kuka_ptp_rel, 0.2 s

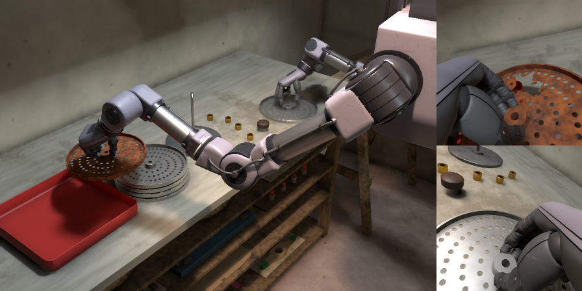R joints 23 32 79 67 -83 -35, 537 -385 18, -14 25 -96, 81 59 3, 23, tips 14 24 124, 22 62 125, 5 61 124, -12 43 56, -28 39 51. L joints 44 14 71 16 -74 20, 704 368 140, 11 -27 -95, -94 -33 -2, 22, tips 15 -26 124, 22 -63 126, 5 -61 125, -12 -43 55, -28 -41 51. Torso joints 459. Base. Camera -219 1122 866, 50 -69 -52, -82 -58 -1

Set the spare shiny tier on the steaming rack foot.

R: GRIP(8.4)
L: PTP_REL {A1 0.42, A2 2.74, A3 -5.10, A4 -1.45, A5 4.45, A6 3.88}
L: GRIP(7.0)
